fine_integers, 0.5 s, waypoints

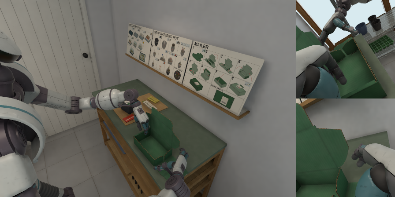R 640 -257 65, 2 81 -59, 100 1 4, 119, tips 20 -32 142, 30 155 134, 6 149 142. L 634 0 85, 2 -10 -99, -9 99 -10, 21, tips 21 -30 153, 22 -90 154, 9 -53 84. Base. Camera 220 -685 866, 47 69 -55, 83 -56 -1
64009,-25723,6460,-16413,-16926,-8766,11900,1977,-3160,14161,2983,15498,13449,555,14930,14229,63444,36,8502,-1491,31219,-1596,2124,2129,-3017,15309,2194,-9032,15416,928,-5330,8379,0,0,0

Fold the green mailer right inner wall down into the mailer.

64066,-30628,9583,-15422,-19423,-6460,11900,2093,-3540,13931,2981,15237,13780,560,15193,13973,63938,-4640,10861,-2688,31268,-51,4175,2118,-1669,15318,2149,-10223,15435,831,-5446,9252,4,10,0
